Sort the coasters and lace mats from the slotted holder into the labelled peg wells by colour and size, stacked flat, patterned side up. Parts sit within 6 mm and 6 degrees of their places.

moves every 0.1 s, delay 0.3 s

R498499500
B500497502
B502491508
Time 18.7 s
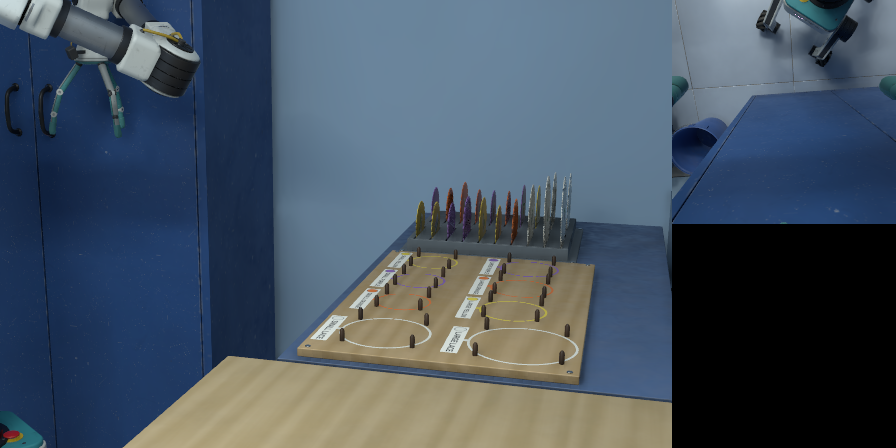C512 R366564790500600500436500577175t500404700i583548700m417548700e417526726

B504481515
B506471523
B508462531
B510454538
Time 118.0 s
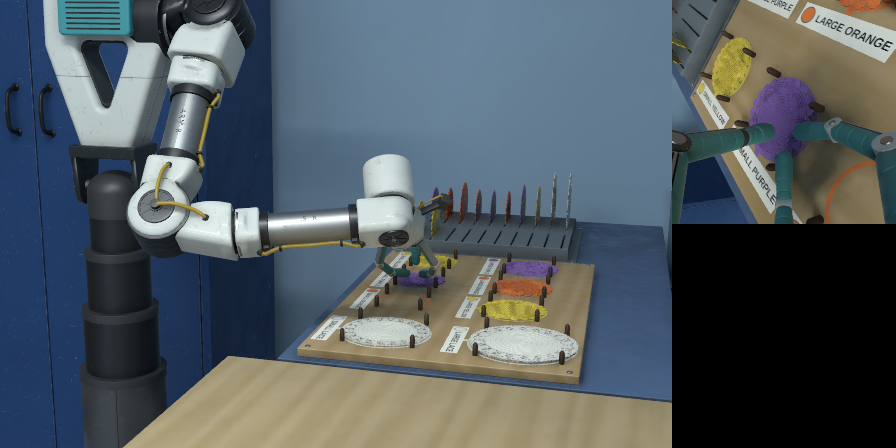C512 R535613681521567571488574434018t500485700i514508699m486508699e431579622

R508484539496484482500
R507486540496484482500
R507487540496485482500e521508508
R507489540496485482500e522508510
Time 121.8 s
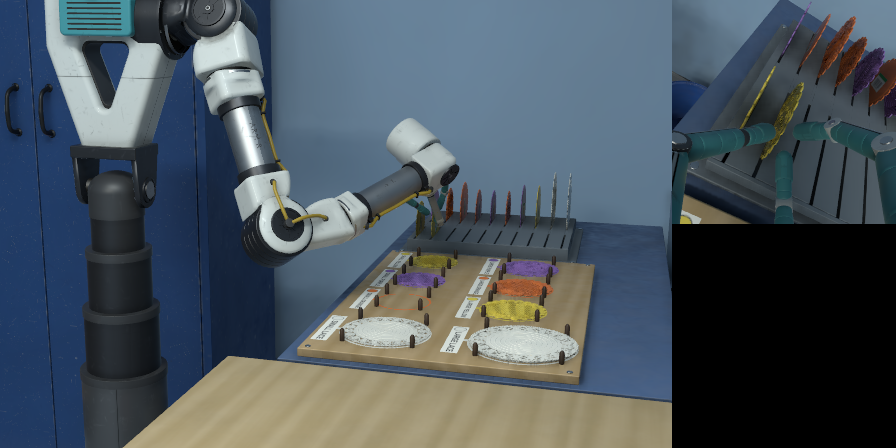C512 R550605758522561576596500472016t500486700i513508699m487508699e473589643

Rt500501500i496497500m504498500
Rt500499500i495497500m500499500
R499500501i495497500
Rt500506498i495497497m505497498
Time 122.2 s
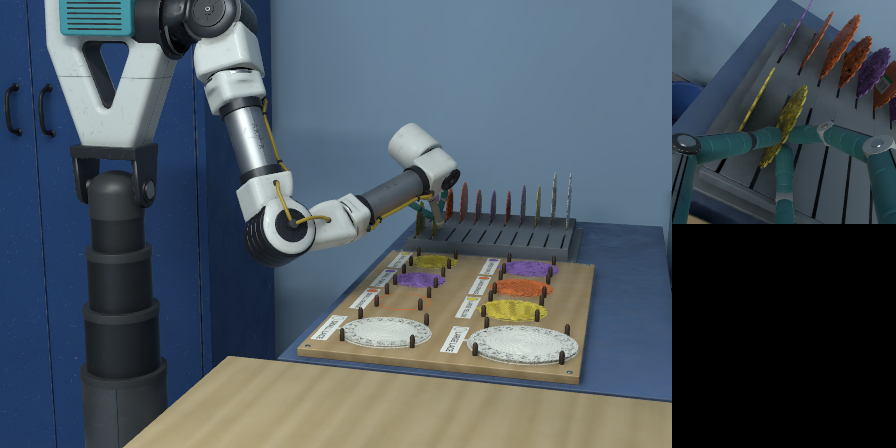C512 R551607761522561576596500472005t500492700i508505700m492505699e474589645

R498498500t500511496i492494495m511494496
R498494497t500513495i490492494m513492494
R497487494t500511496
R496473488e506494492
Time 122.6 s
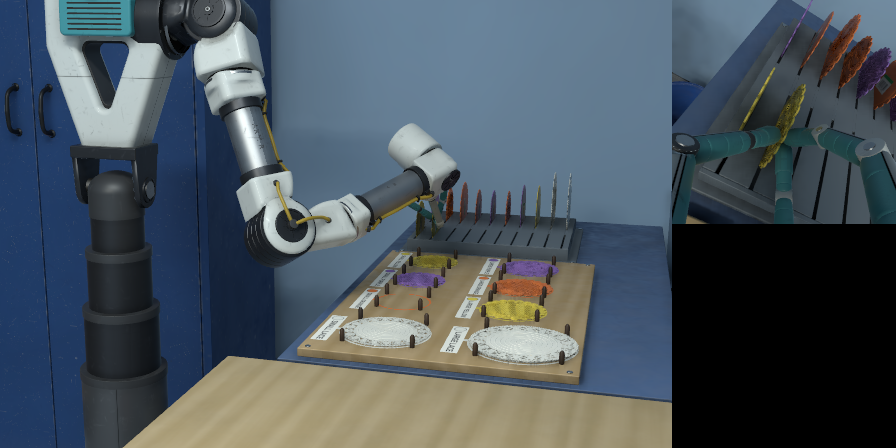C512 R551607761522561576596500472002t500491700i504503700m493504699e474589645

R494463483500499500500e508492489
R495468485e508493491
R497481491e506496495
hold
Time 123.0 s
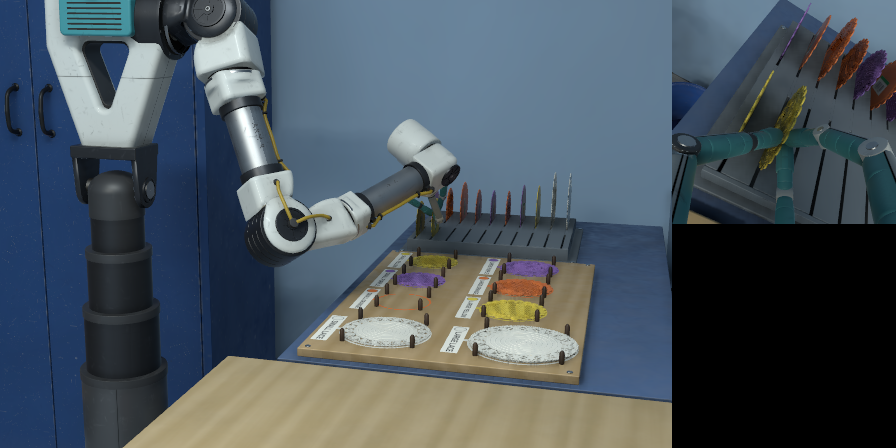C512 R551604760522561576596500472000t500493699i504504699m495504699e475589644

hold
hold
R497491495500503503500t500512496i488490494m513491494
R496483490501506507500t500514495i485488492m516490492
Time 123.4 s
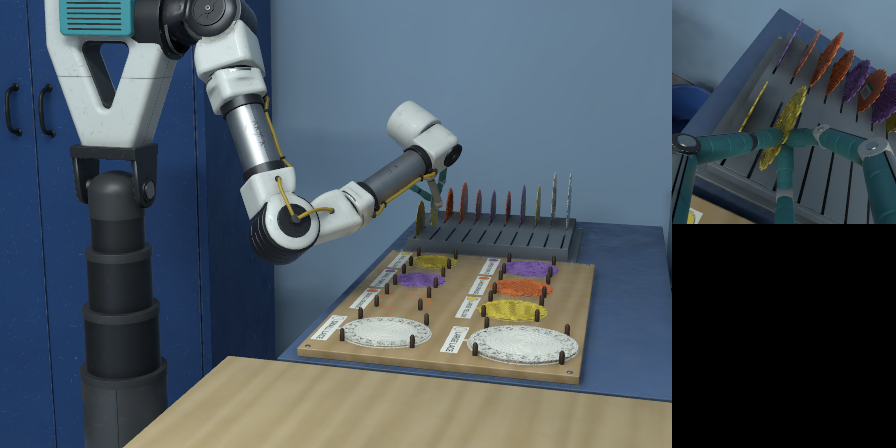C512 R550596756522561576596500472000t500493699i504504699m495504699e476587641

R495479485503510512500t500515495i484488492m517489492
R495480482504513515500t500515494
R495484480504515517500e491503502
R495486479504516518500
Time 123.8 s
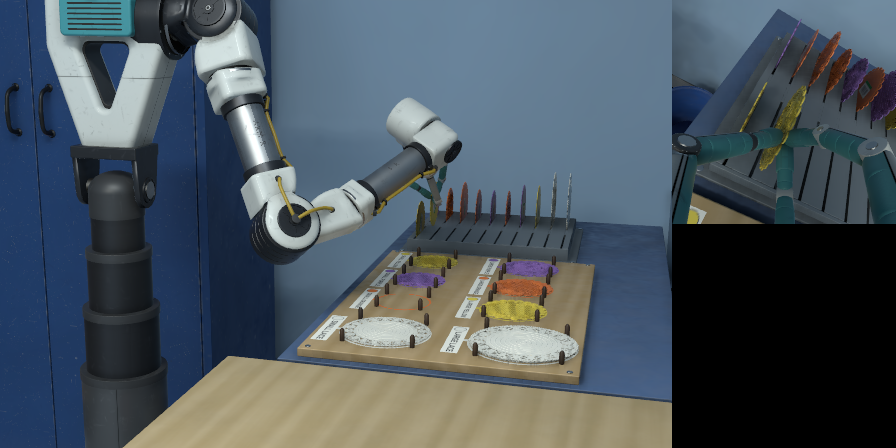C512 R549594755522561576595503470000t500493699i504503699m495504699e477587641

R495490478504516518500
R495493477504515518500
R495497476504515518500
R496500476504515518500
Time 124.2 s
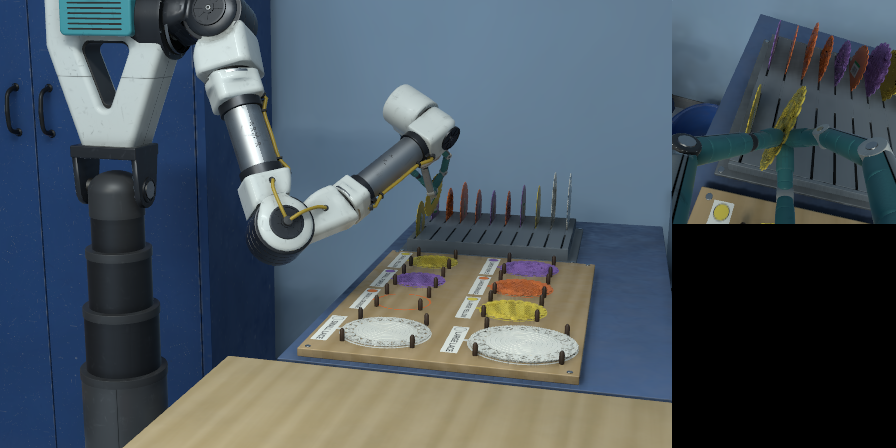C512 R548589748523562575587522455000t500493699i504503699m496504698e474587641

R496503476504516518500
R496505476504516518500e484505502
R496507477504516518500
R496508478504515518500i484487492
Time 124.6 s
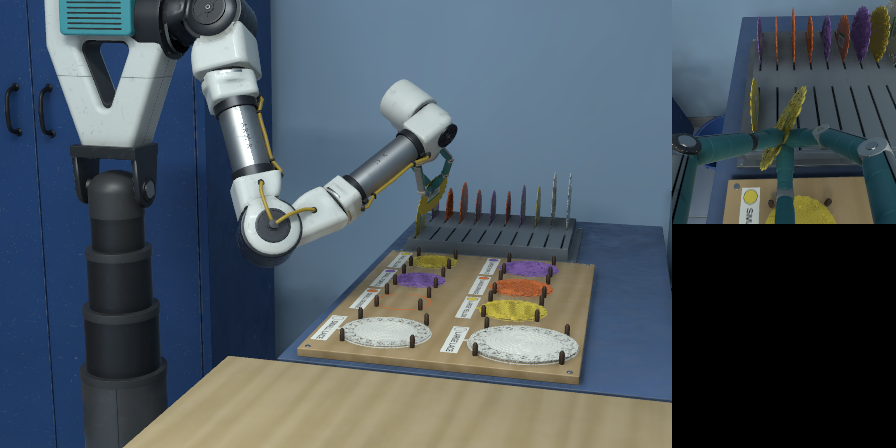C512 R547587740523563574570542443000t500493699i504503699m496504698e469588640

R497510478504515518500
R498511478504515518500
R497513479504516518500
R497513480504516518500
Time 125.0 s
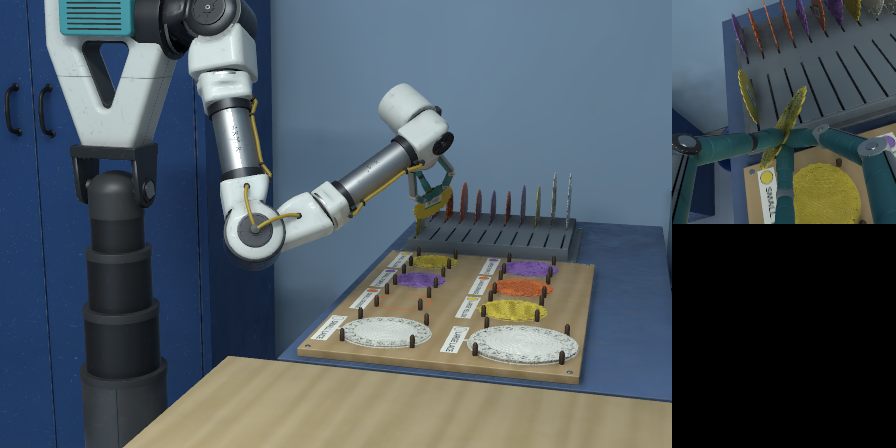C512 R546590732523564573548558434000t500493699i504503699m496504698e463590640

R498514481504516518500e486504506
R498515482504516518500
R498517483504516518500
R498519484504515518500
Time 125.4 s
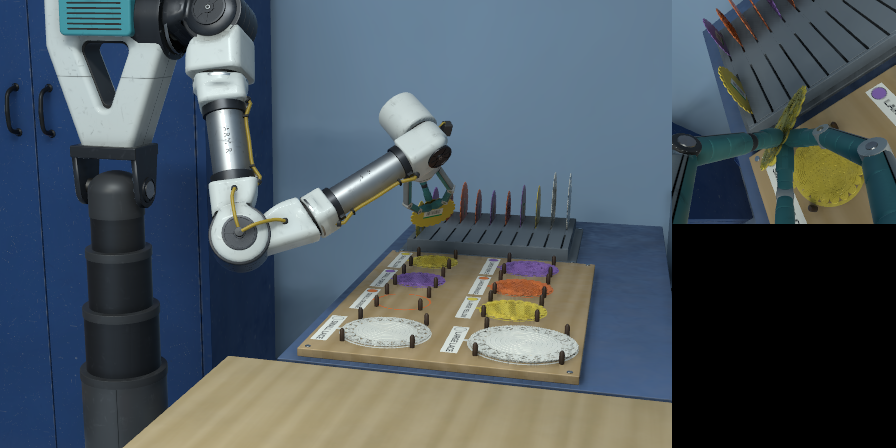C512 R545594725522566572522569431000t500493699i504503699m496504698e458591640

R499527487503512514500
R499534491502509510500e485505509
R499539496501505506500e485505510
R499538500t500511496i489490494m513492494e487505510
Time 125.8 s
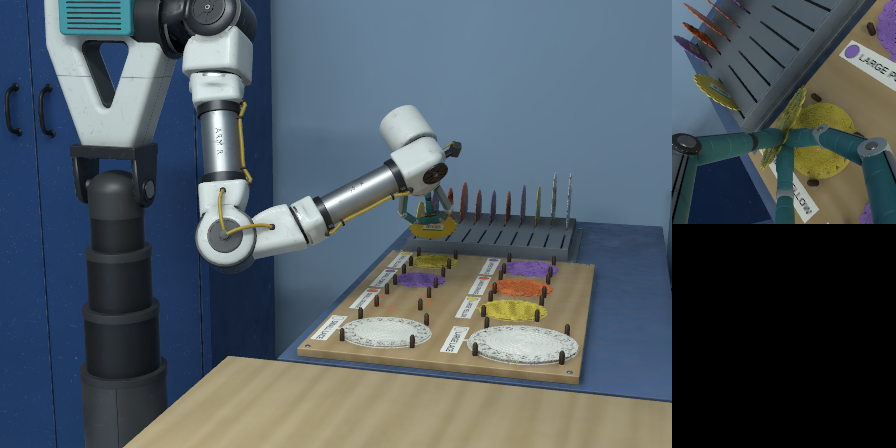C512 R545600718521567571494574433000t500493699i504503699m496504698e453592642

R500531501t500504499i496496498m504497498e492503507
R500522502t500499500i501500500m499500500
R500511501t500498500i501500500m499500500
R499504501t500498500i501500500m499500500
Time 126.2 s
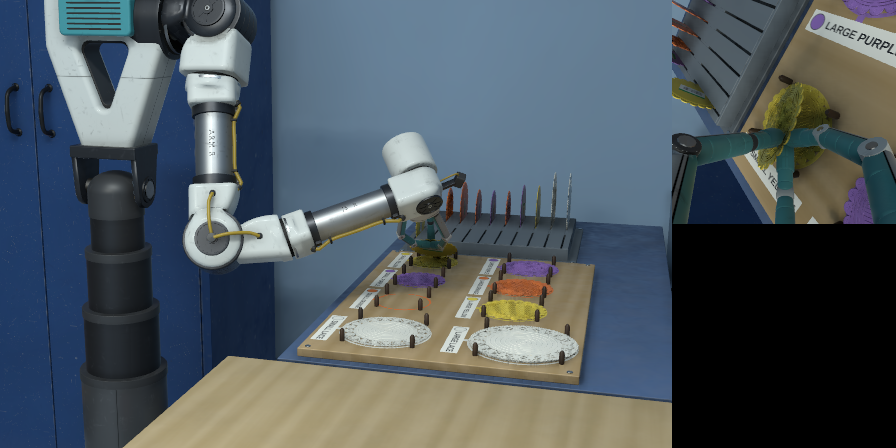C512 R545612716520567571481574436000t500493699i504504699m496504699e447593645

Rt500499499i501500499m498500499
Rt500495500i506502499m495502499
Rt500493501i508503500m493502500
hold
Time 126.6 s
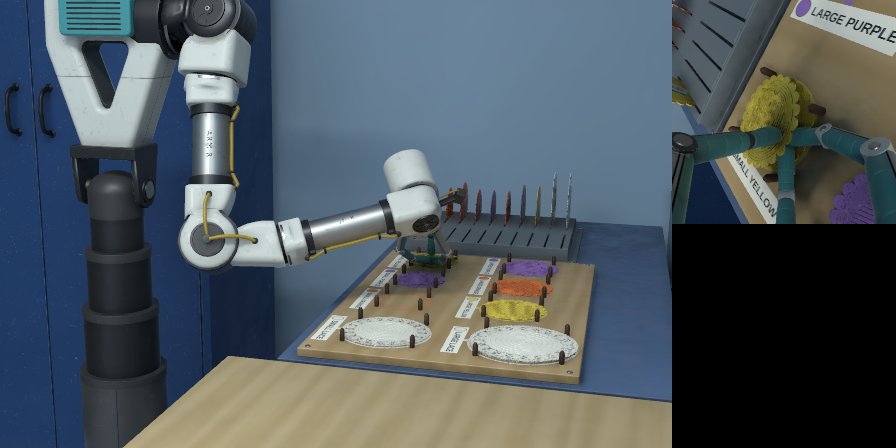C512 R545618716520567571481574436004t500490699i506505700m494506699e445594646

Rt500499500i503501500
Rt500501500
R500499501i500499500
hold
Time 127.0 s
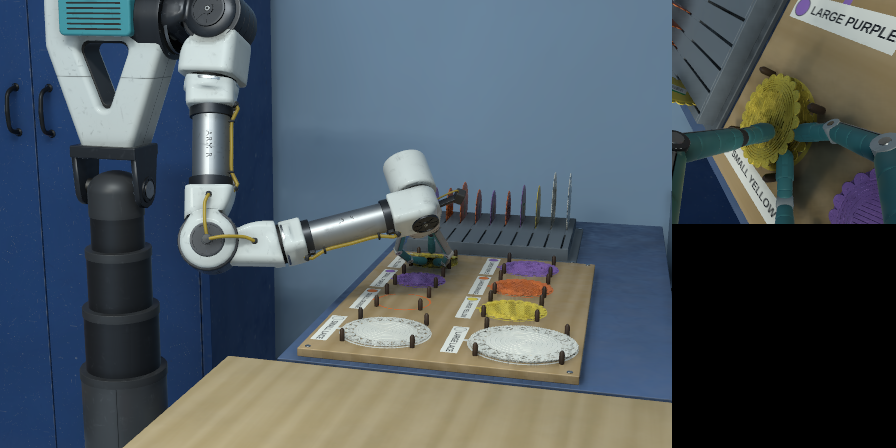C512 R545619716521567571481574435018t500483699i513508699m487508699e445594646

hold
hold
hold
R497498493
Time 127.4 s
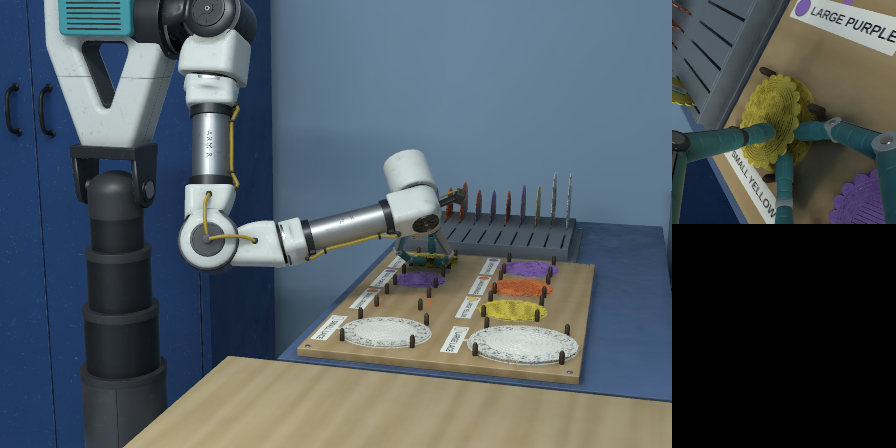C512 R545619717521567571481574435018t500484699i514508699m487508699e446594646

R495497486
R493495480
R493491481500500499500
R496485492500497497500
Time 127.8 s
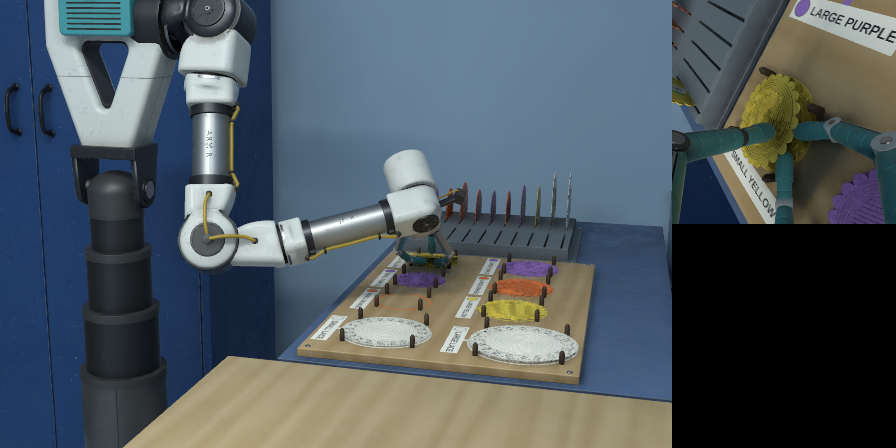C512 R545618716520567571481574435018t500484699i514508699m487508699e445594646

R499480505499494493500e508499497
R502478514497490489500e513500499
R502479518496488486500
R501480519496486484500
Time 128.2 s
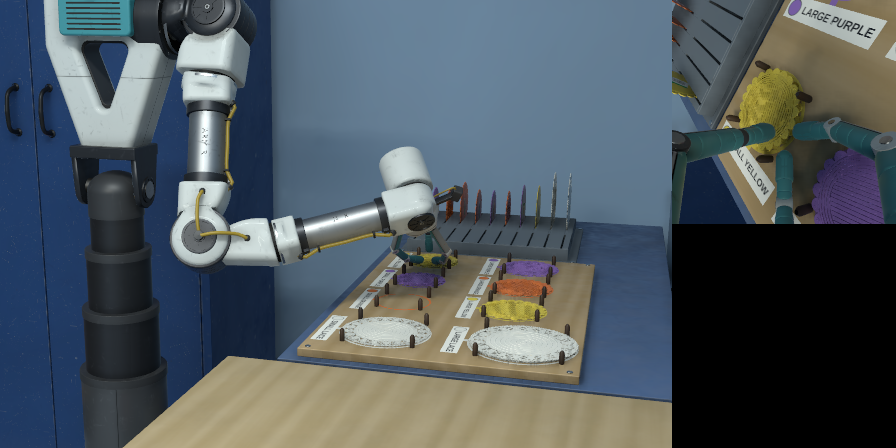C512 R543615711521567571484574435018t500484699i514507699m487508699e443592642

R500482520496485483500
R500484521496485482500
R499485522496485482500
R499486523496485482500
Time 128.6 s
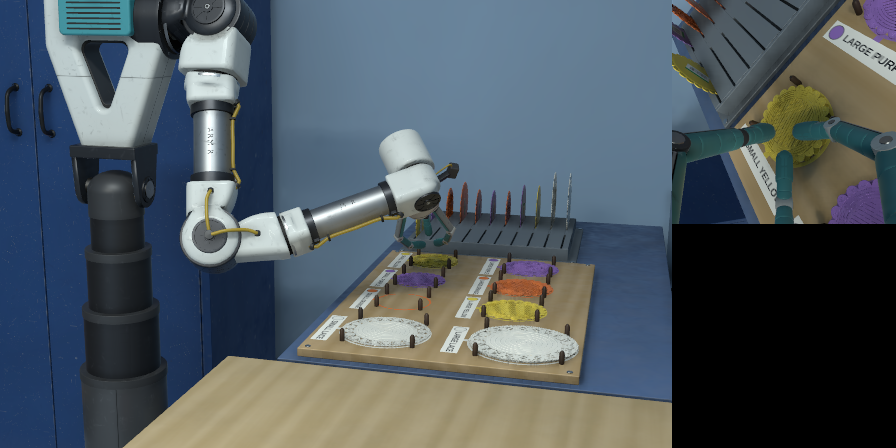C512 R544608716521567572505572431018t500484699i514507699m487508699e447592642

R498488523496485482500e512500501
R498490524496485482500e512501503
R498491525496485482500e512501503
R498492525496485483500e512500502
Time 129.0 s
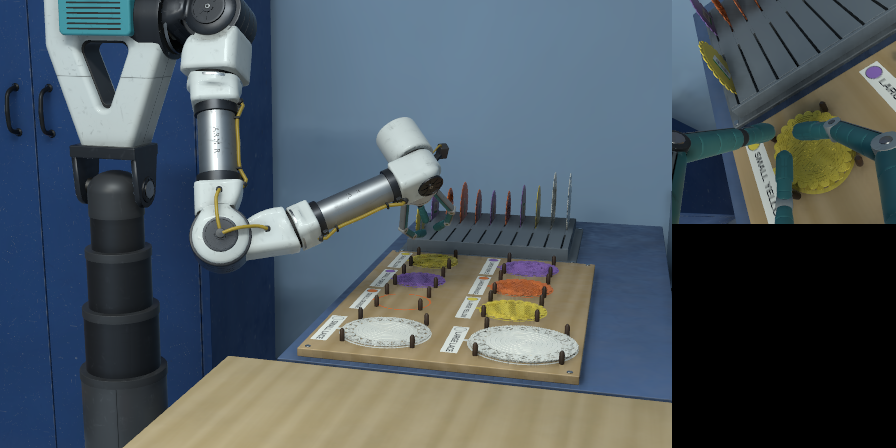C512 R544604724523565572532565431018t500484699i514507699m487508699e451591640

R497493525496485483500
R497495525496485483500
R496496526496485482500
R496497526496485482500
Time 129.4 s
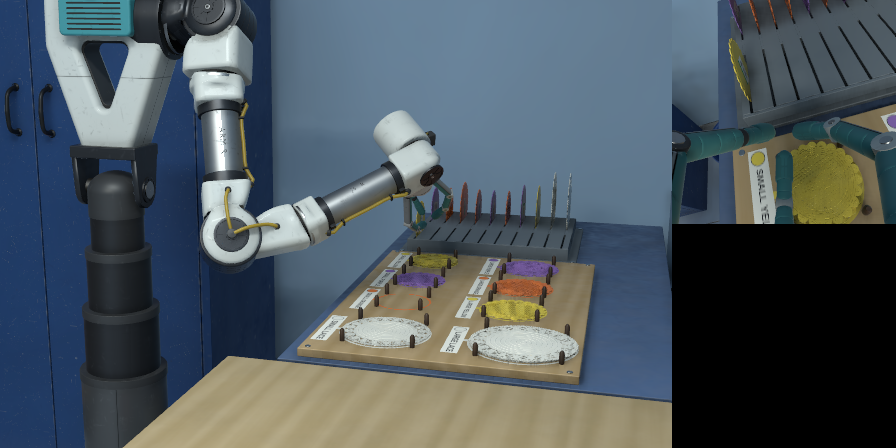C512 R544601732523564573556553436018t500484699i514507699m487508699e454591641

R496498526496485482500
R496499526496485482500e513500503
R496501526496485483500e512500504
R496502526496485483500e513500504
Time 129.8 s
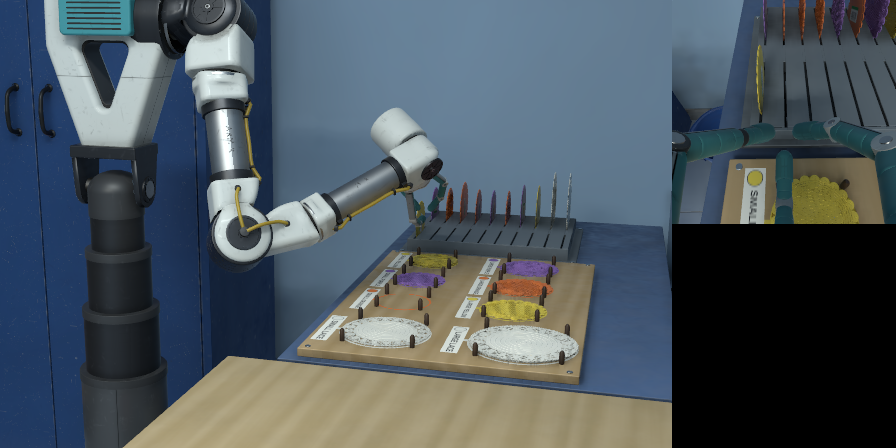C512 R543600741523563574576536446018t500484699i514507699m487508699e458591641

R497503526496485483500e514499503
R497505527497486484500e514500504
R498507528497487485500e514500507
R499509524498491490500
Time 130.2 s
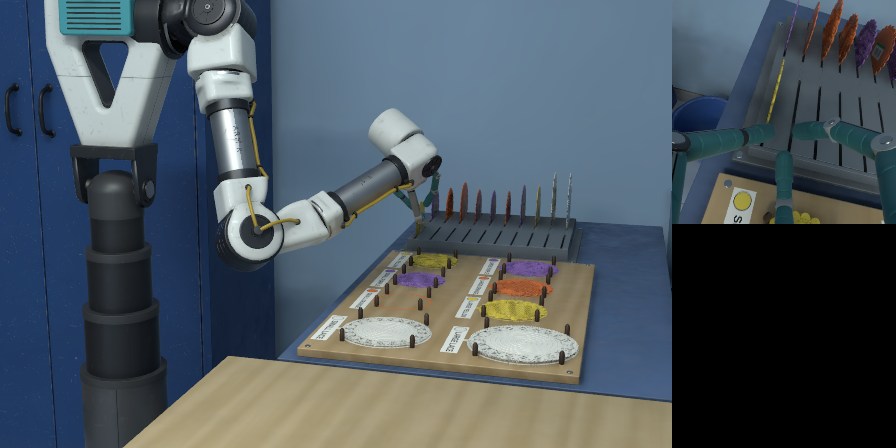C512 R542601750523562575590516459018t500484699i514507699m487508699e462591642

R501508518
R501506510
hold
hold
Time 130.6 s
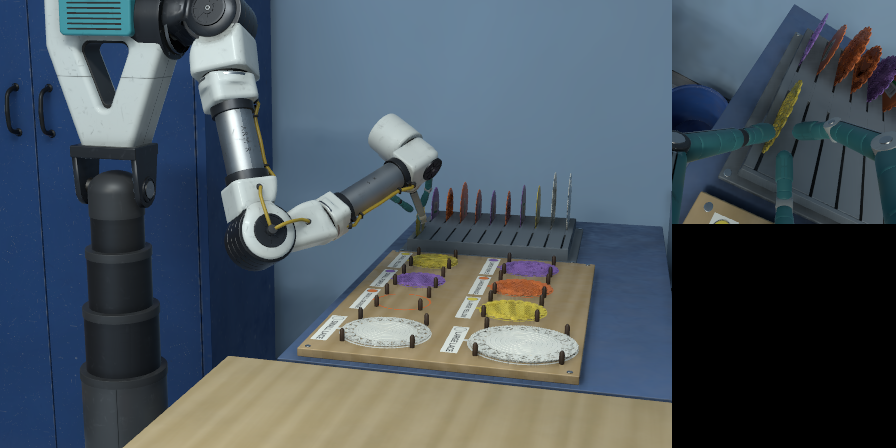C512 R542603759522561576596501472018t500484699i514507699m487508699e466591644

hold
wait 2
R500503505t500505500i496498500m503498501
R502506510
R502507511t500505500i496498500m504498500
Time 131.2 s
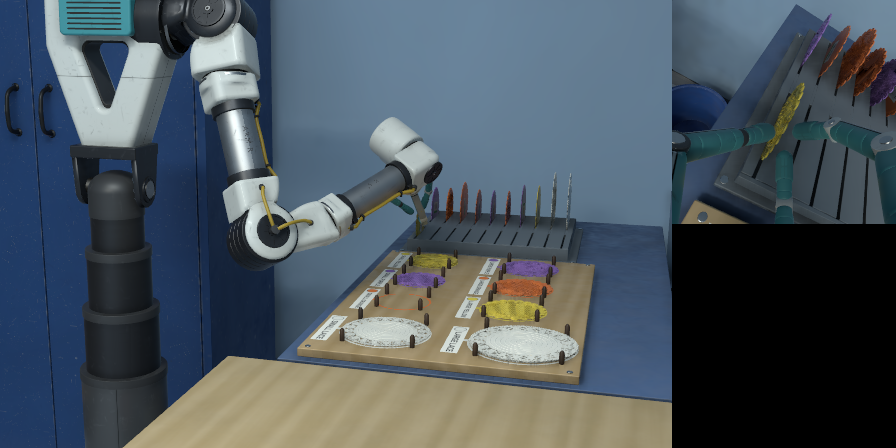C512 R542605760522561576596500472018t500484699i514507699m487508699e467591645

R502506509t500505500i496498500m505497500
Rt500505500i496498500m505497500
Rt500501500i496497500m504497500
Ri495497500m500499500
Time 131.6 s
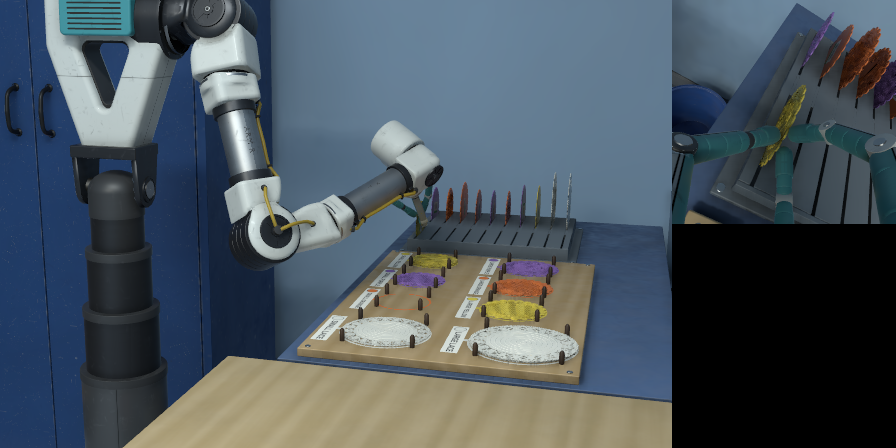C512 R543607763522561576596500472008t500490699i509505699m490506700e468592647

Ri495497500
R498499500t500506498i497497498m505496498
R498498500t500511496i493495496m512493495
R498494498t500513495i490492494m514491494
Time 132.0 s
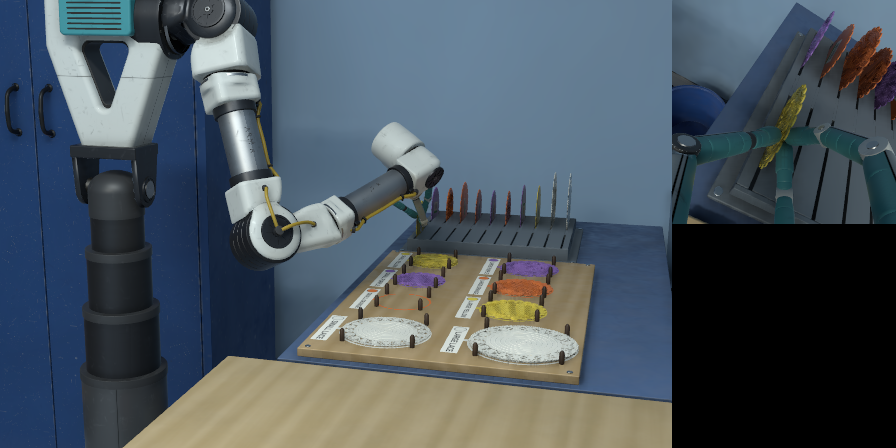C512 R543607764522561576596500472003t500491700i505504700m493504700e468592647

R498487495i489492494
R496473488t500511496i489491494e505496493
R494463483m511491495e507495490
R494468485e506495492
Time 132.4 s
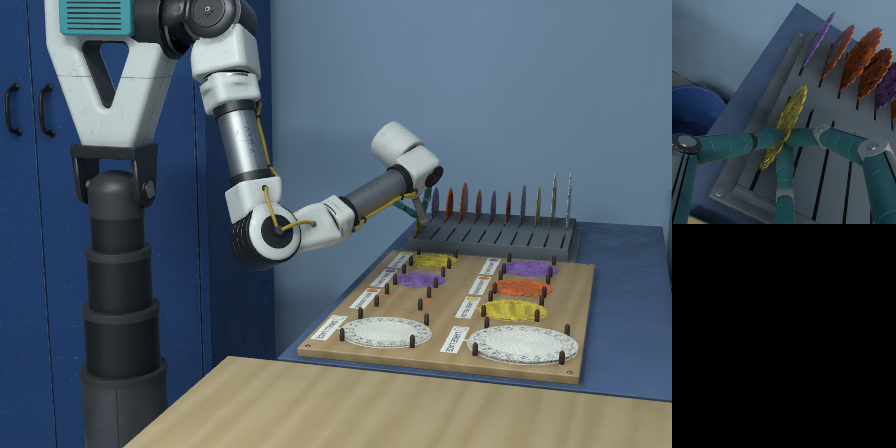C512 R543607764522561576596500472000t500493699i504504699m495504699e468592647

hold
hold
hold
R499498500
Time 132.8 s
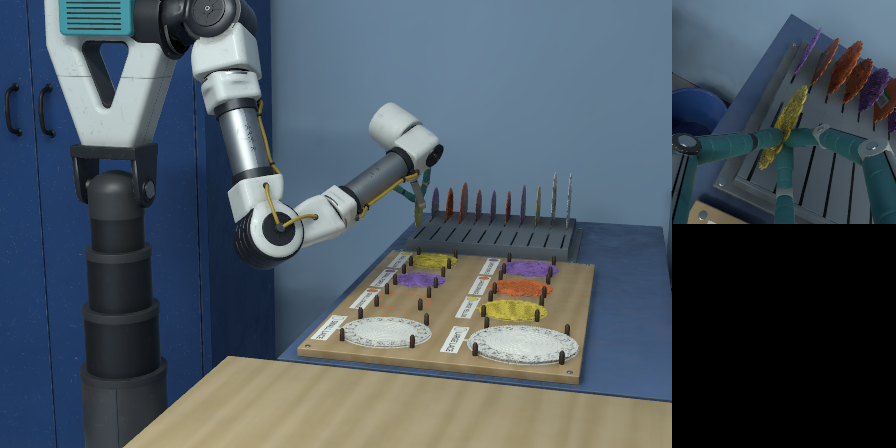C512 R542597759522561576596500472000t500493699i504504699m495504699e470590645

hold
Ri490490495m511490495
R499497499t500513495i488489493m513489493
R498490494501503503500t500515495i485487492m516487492
R497483489502506506500t500516494m516487491
R496479484503510511500t500515494
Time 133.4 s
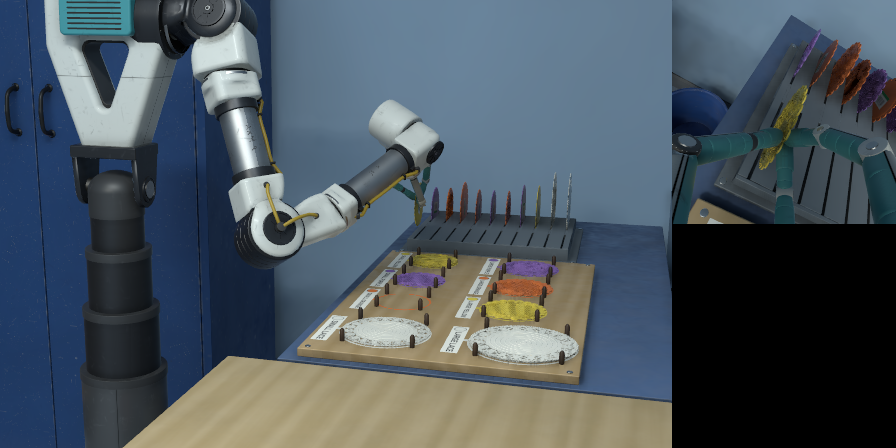C512 R542596759522561576596500472000t500493699i504503699m495503699e470590644

R496480481503513515500
R497483479504515518500e495503504
R498487478504516518500e492504504
R498491477504516518500e490504504
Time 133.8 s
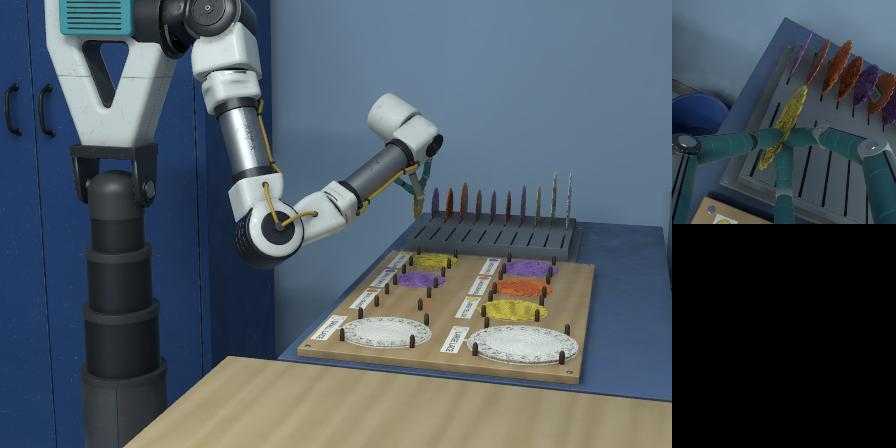C512 R541592756523561576594507467000t500493699i504503699m496503699e470590644

R499494475504515518500i485487491m515486492
R500496475504515518500
R500500474505515518500
R501502475504516518500
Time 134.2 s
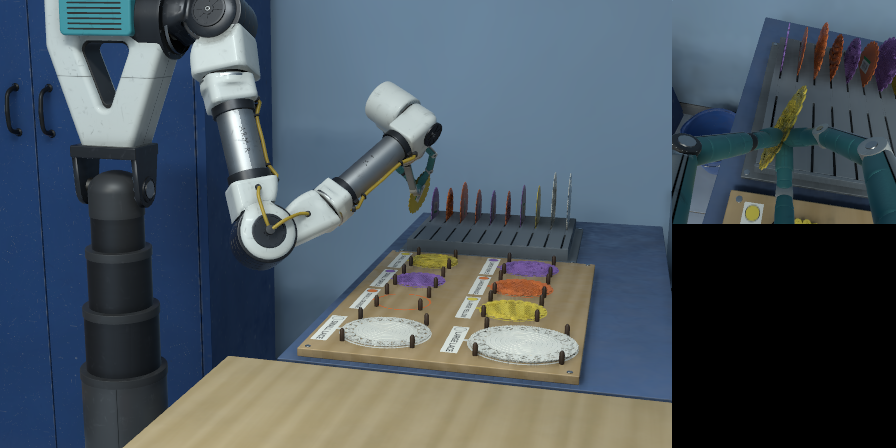C512 R541588748523562575583527451000t500493699i504503699m496503699e467591644

R501505475504516518500
R502506476504516518500i486487492m515487492e489504504
R502508476504516518500e488504505
R502509477504516518500
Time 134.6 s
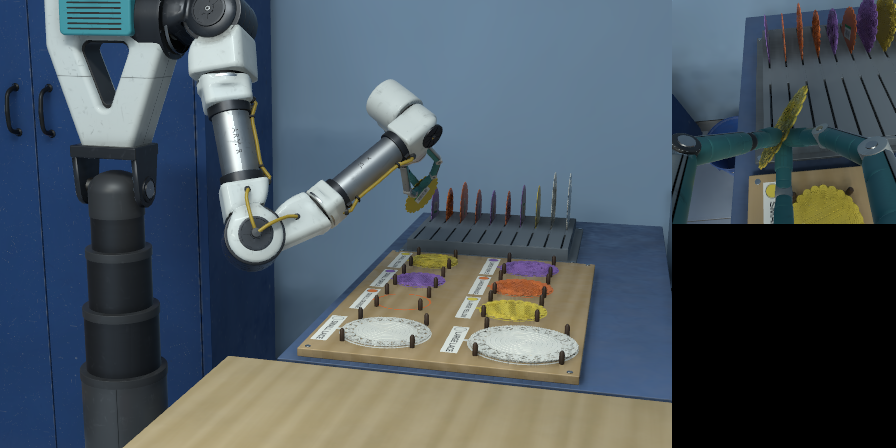C512 R541588740523563574565546440000t500492699i504502699m496502699e463592644

R502511478504515518500
R502512478504515518500
R502513479504515518500
R503513479504516518500
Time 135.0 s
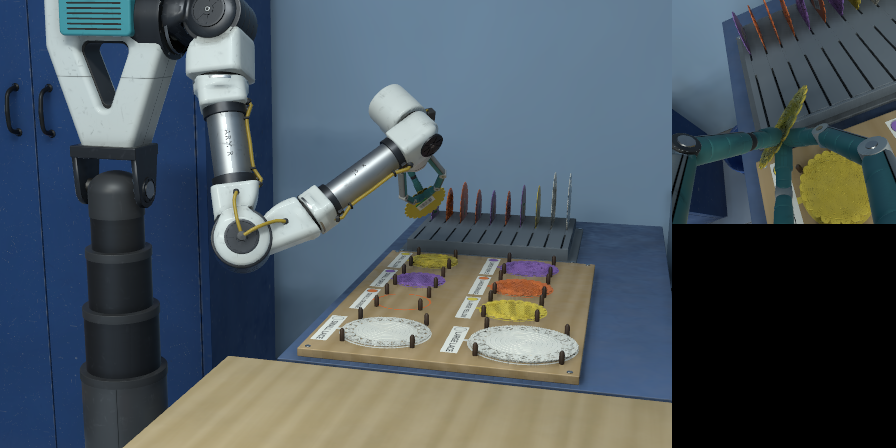C512 R542590731523565573542561432000t500492699i504502699m496502699e458593645

R503515480504516518500t500516494i487487492m514486492e492503507
R503516481504516518500
R502519483504515518500
R503526486503513514500
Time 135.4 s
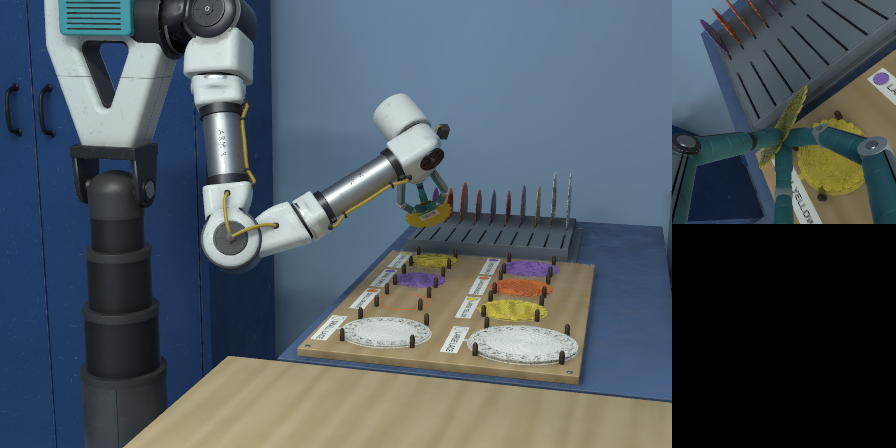C512 R543595724522566572515570431000t500492699i504502699m496502699e455593646

R502534490502509510500
R501538495501505505500e486504508
R500538499t500512496i490490495m510489495e487504510
R500531501t500504499i497496499m503496499
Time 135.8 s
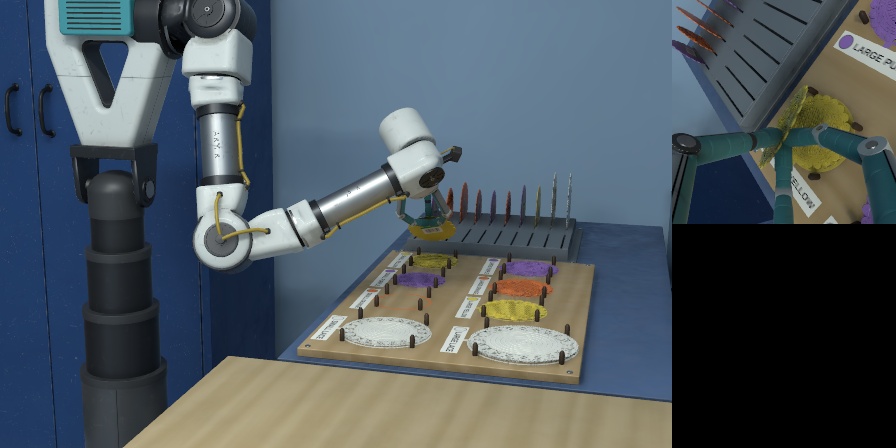C512 R544602718521567571488574434000t500492699i504502699m496502699e451594648

R500522502500500500500t500499500i501500500m499500500
R500511502i501500499m499500499
Rt500498500i501500499m499500499
R499500501t500499499i502500499m498500499
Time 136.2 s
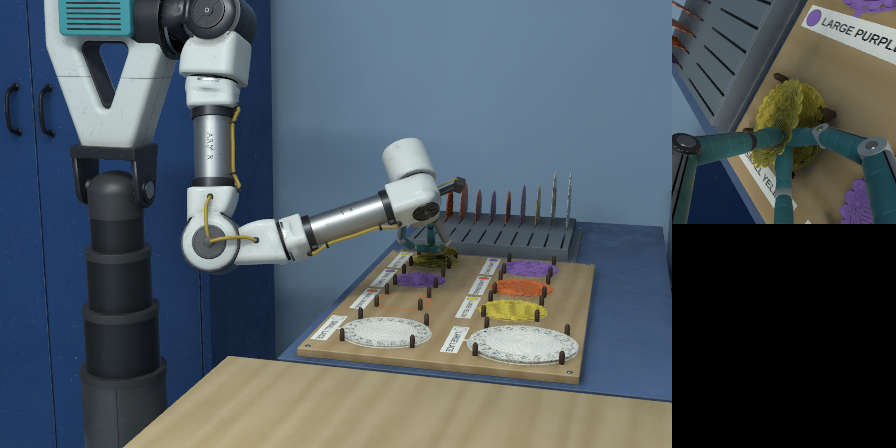C512 R545615716521567571482574436000t500492699i505503699m495503700e446595651

Rt500495500i506502500m494502500
Rt500494500i508503500m492503500
R499499500
Rt500499500i502501500m498501500
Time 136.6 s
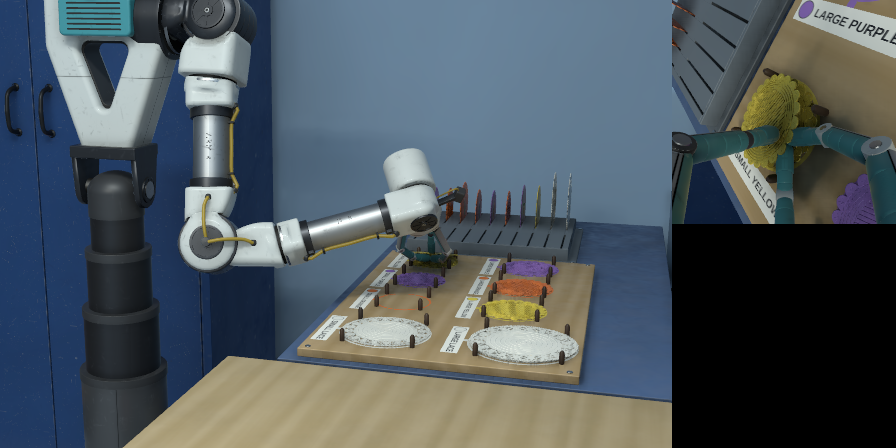C512 R545618717521567571482574436005t500489699i506505699m493505699e445596651

Rt500502500
hold
Rt500501500
R498499496
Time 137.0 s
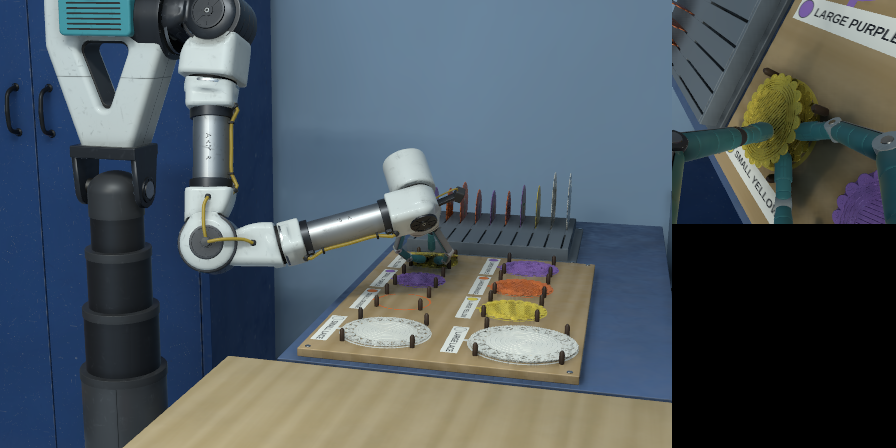C512 R545618717521567571482574436019t500484699i513508699m486507699e445596651

R496498489
R494496482
R493493480
R496488488
R503482505499498498500e512500500
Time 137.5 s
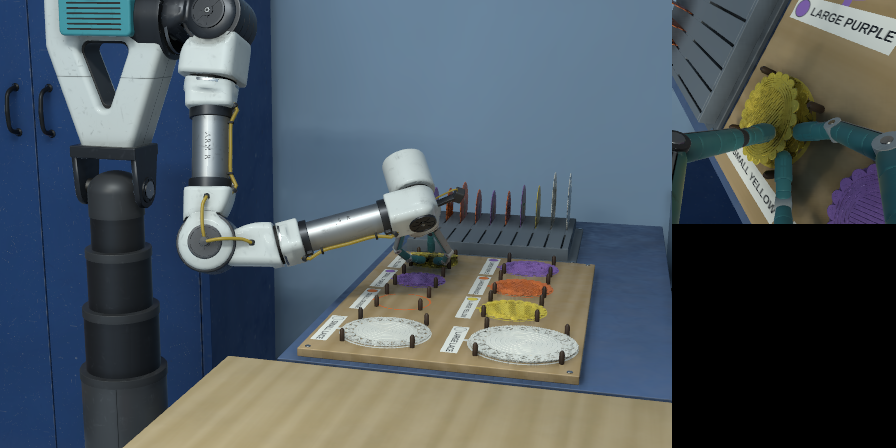C512 R544618715521567571482574436018t500485699i513508699m486507699e444595650

R512477521498495494500e525502505
R521473534497490489500e537502508
R528472538496487485500e545500506
R532474538496485482500e549498506
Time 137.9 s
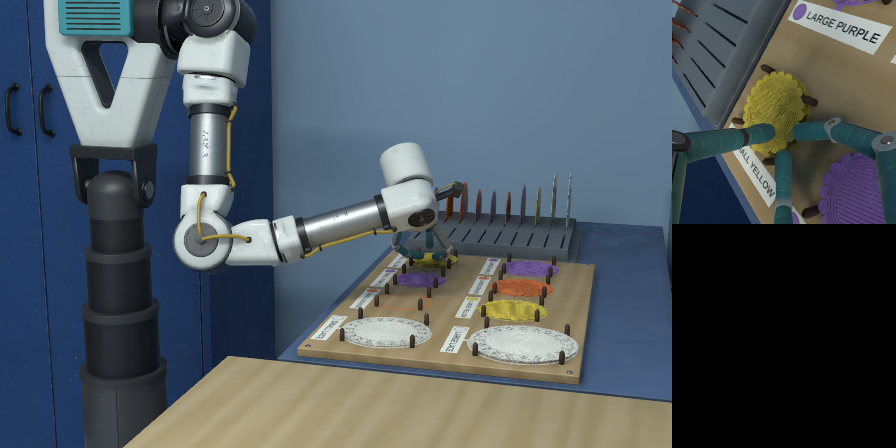C512 R544614712521567571483574435018t500485699i513508699m486507699e444594647

R535477536496484481500e550496507
R537480535496484481500e550494508
R539482534496484481500e551492509
R540484533496484481500e550490510
